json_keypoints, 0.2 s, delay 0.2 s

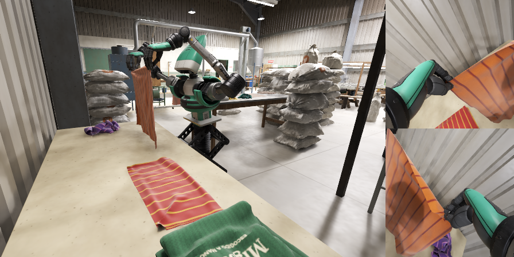R 461 -87 1277, 30 16 -94, 82 46 35, 0, tips 16 36 123, 21 48 125, 4 45 124, -13 47 122, -28 49 110. L 466 299 1284, 31 -17 -94, -93 16 -33, 0, tips 11 -43 124, 21 -49 125, 6 -51 127, -13 -46 122, -28 -49 109. Base. Camera 755 1227 1268, -47 -83 -29, -87 49 1
{"right": {"points": [424.5, -106.9, 1389.5, 452.9, -91.8, 1273.5, 469.3, -82.6, 1280.4], "thumb": [15.8, 36.0, 122.8], "index": [21.1, 47.6, 124.8], "middle": [3.6, 44.5, 124.0], "ring": [-12.7, 46.5, 121.8], "little": [-27.6, 49.2, 109.5]}, "left": {"points": [429.2, 319.5, 1396.6, 456.8, 300.5, 1281.0, 475.4, 297.3, 1287.7], "thumb": [11.4, -43.4, 123.5], "index": [21.2, -48.6, 125.1], "middle": [5.5, -51.3, 126.6], "ring": [-12.6, -46.5, 121.9], "little": [-27.5, -48.6, 109.0]}, "base": [0.0, 0.0, 0.000]}

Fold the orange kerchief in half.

{"right": {"points": [468.5, -108.8, 1365.9, 498.0, -92.9, 1250.2, 514.3, -83.8, 1257.4], "thumb": [19.6, 66.6, 107.2], "index": [18.3, 27.0, 114.2], "middle": [5.2, 35.5, 119.0], "ring": [-12.7, 47.4, 121.8], "little": [-27.5, 49.6, 109.5]}, "left": {"points": [474.0, 319.0, 1377.7, 502.2, 301.2, 1262.0, 520.5, 296.9, 1268.8], "thumb": [20.2, -80.1, 102.4], "index": [18.6, -27.0, 113.7], "middle": [4.7, -37.3, 119.4], "ring": [-12.6, -46.4, 121.9], "little": [-27.0, -49.0, 108.9]}, "base": [0.0, -0.2, 0.000]}
